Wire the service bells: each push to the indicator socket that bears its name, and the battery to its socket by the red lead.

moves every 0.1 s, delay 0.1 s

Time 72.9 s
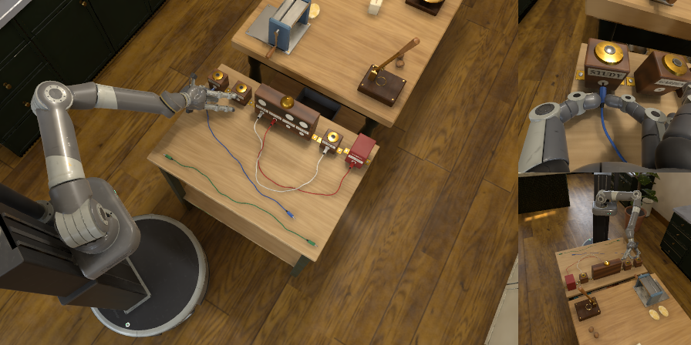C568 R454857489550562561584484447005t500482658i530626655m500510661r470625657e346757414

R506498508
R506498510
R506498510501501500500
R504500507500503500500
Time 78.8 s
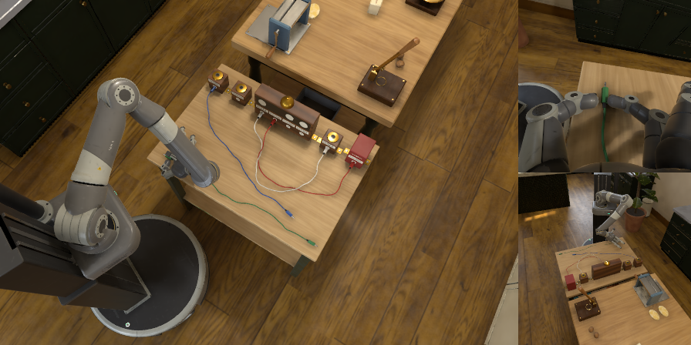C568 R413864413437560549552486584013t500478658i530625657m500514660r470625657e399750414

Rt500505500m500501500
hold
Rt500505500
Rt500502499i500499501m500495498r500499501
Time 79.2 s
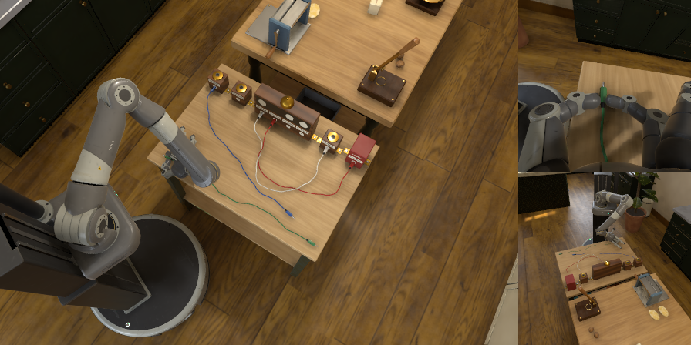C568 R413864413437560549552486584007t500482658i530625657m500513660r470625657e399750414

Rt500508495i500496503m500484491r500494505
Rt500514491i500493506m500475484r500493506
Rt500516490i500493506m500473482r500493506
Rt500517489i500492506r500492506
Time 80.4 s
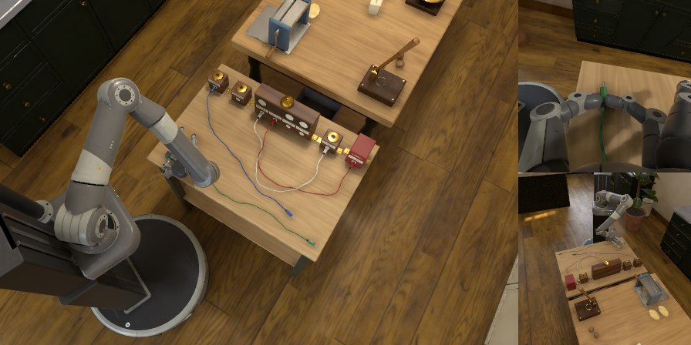C568 R413864414437560550552485584005t500483658i530623658m500511660r470631651e399750414

Ri500503497r500495505
Ri500503497
hold
hold
hold
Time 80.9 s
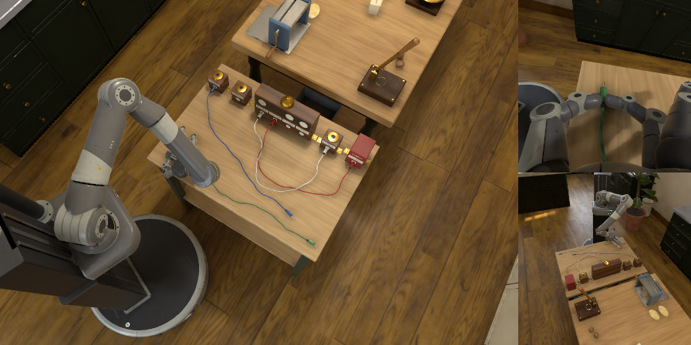C568 R413864414437560550552485584005t500483658i530624657m500511660r470627655e399750414

R501497501
R503491503500501500500
R509484507500506499500
R515480512500511499500e490488499
R520482516500515499500e487493501
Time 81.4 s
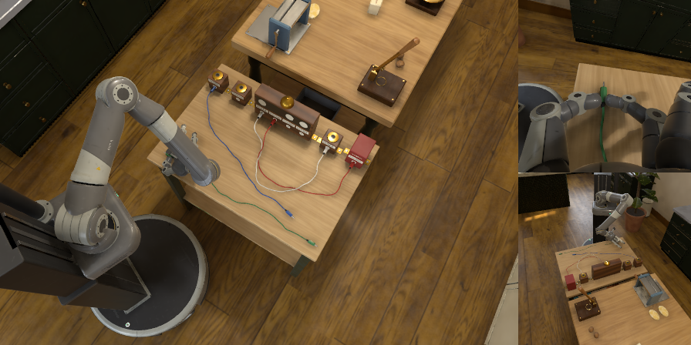C568 R415860415439560552555485582005t500483658i530624657m500511660r470626655e398747413

R523486519501518498500e486497502
R525489520501519498500e483502504
R526491521501519498500
R526494522501519498500
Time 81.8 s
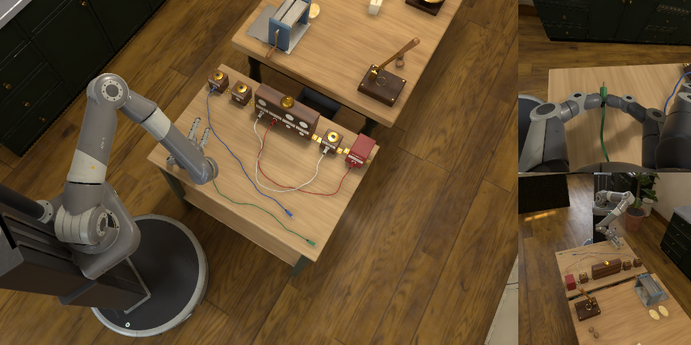C568 R426854423456562565574483565005t500483658i530625657m500511660r470626655e392746414

R525495522501519498500
R525497522500520497500e466522508
R526498522500520497500e463524508
R525499523501519497500e467523505
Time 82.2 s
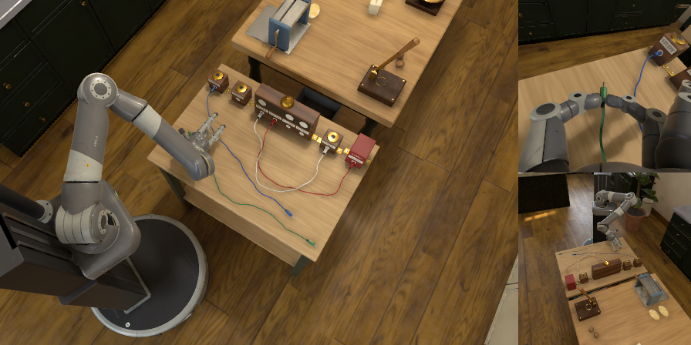C568 R439851435481563575590481539005t500483658i530625657m500511660r470626655e377754418

R526499523501520497500e466520503
R526499523501520497500e467517501
R525500523501520497500
R525502523500520497500
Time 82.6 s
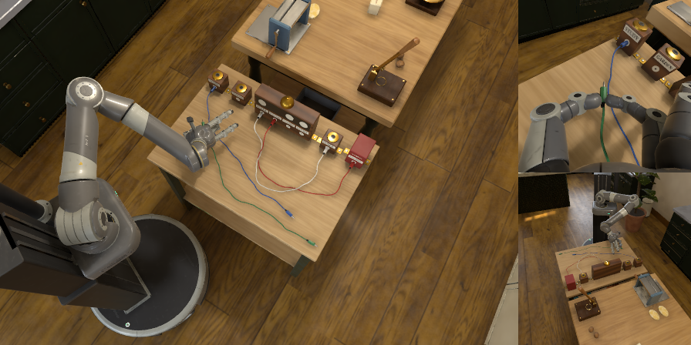C568 R450851444502562578596478515005t500483658i530625657m500511660r470626655e368760419

R525502524500520497500
R525503524500520497500
R525505524500520497500
R524506524500520497500
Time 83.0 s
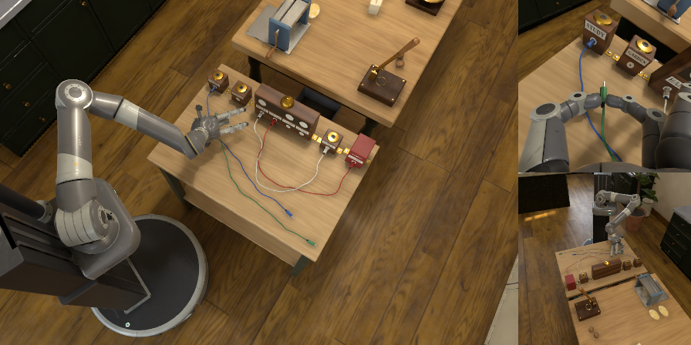C568 R464852456528562574596475484005t500483658i530625657m500511660r470626655e358762418

R522507524500520497500
R518508522500520497500
R515508518499519497500
R510506513499515497500
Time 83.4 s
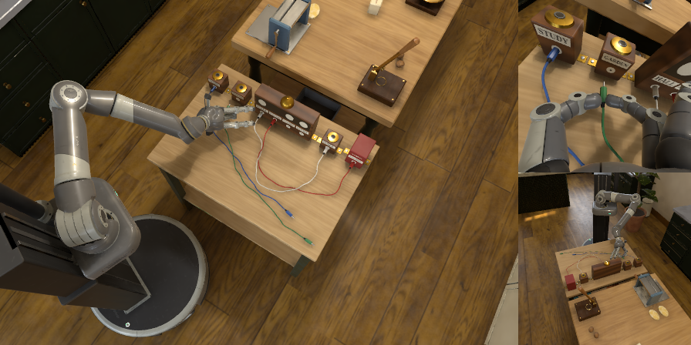C568 R473854464547560564588473461005t500483658i530625657m500511660r470626655e355762417

R506506509500509498500
R503504504500505499500
R502502502
R500501501
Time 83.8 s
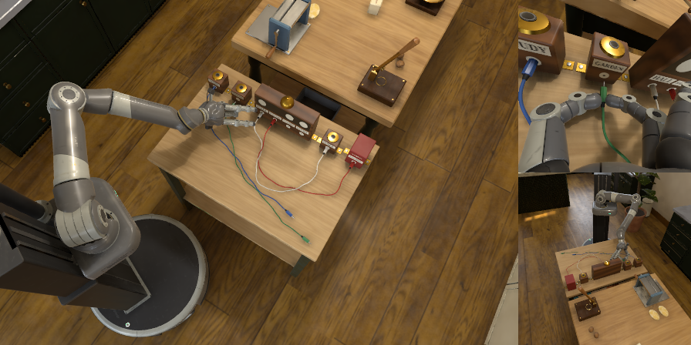C568 R476857468558559556580471448005t500483658i530625657m500511660r470626655e353763417

hold
hold
hold
R502500501499498500500
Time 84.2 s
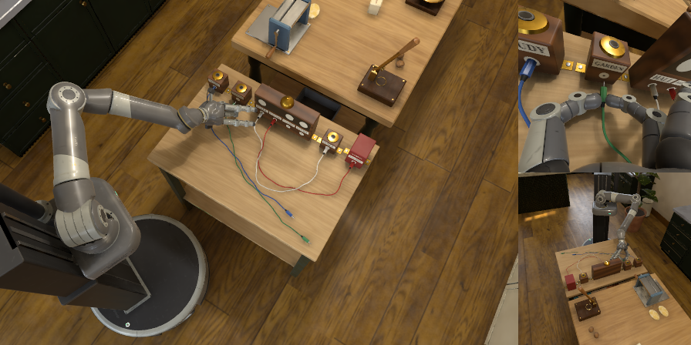C568 R476857469558559556580471447005t500483658i530625657m500511660r470626655e353764417

R503501503498496500500
R504500504
R503500505
R503500505
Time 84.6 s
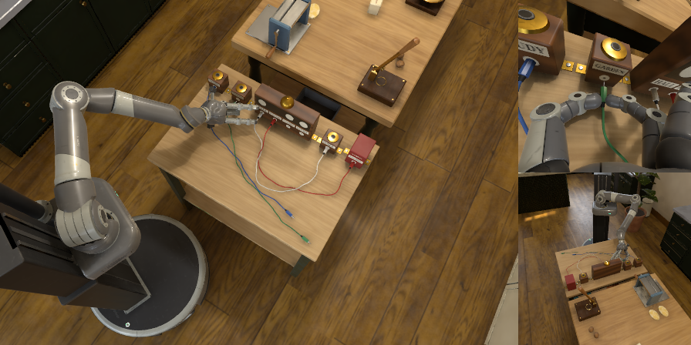C568 R477857470556560557582470451005t500483658i530625657m500511660r470626655e355763418

R504500506
R504499507
R504499507
R505498508
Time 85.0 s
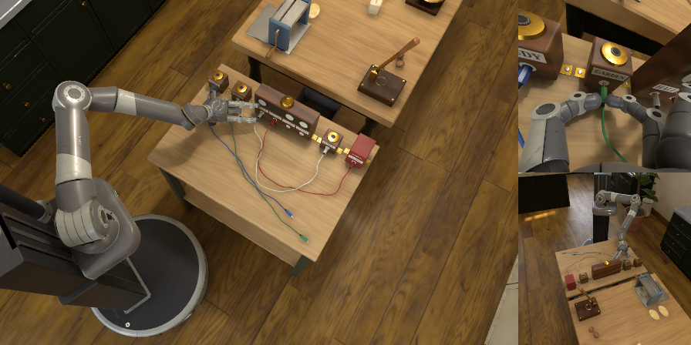C568 R479857473556560556582470451005t500483658i530625657m500511660r470626655e357763418

R505499509
R505498509
R505499510
R504499508501501500500
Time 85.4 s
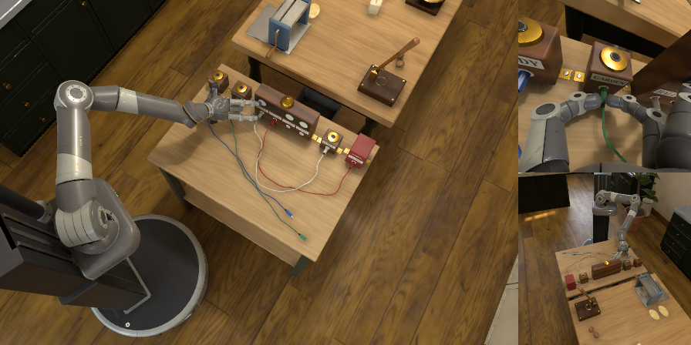C568 R480857475557560556581470450005t500483658i530626656m500511660r470626655e359763418

R503499507501502501500i500505494r500499501
hold
R503499506500500500500
Ri500505495
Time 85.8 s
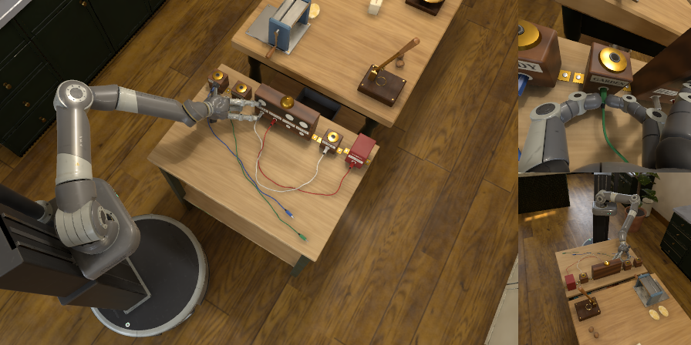C568 R480857475558561555580470448005t500483658i530626655m500511660r470626656e359762418

Ri500503497
Rt500514491i500502498m500479486
R503499504t500505497i500499501m500492496
R502499503t500499500i500499501m500501500
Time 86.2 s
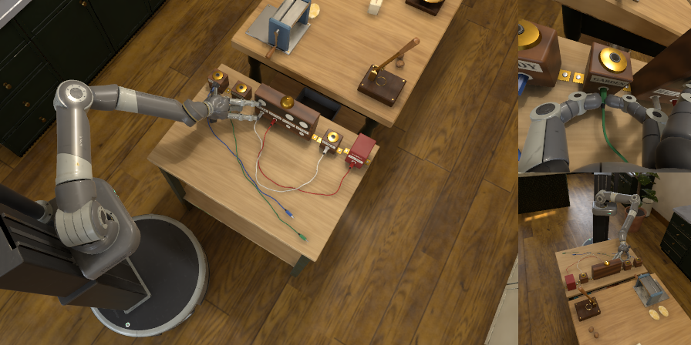C568 R480857475558561555580470448005t500483658i530627654m500511660r470625656e359762418

R501498501t500498500m500502500
R499498498t500496500m500504500
R498494495500501500500t500495500m500505500
R499490490500503500500t500489500i500499501m500513500
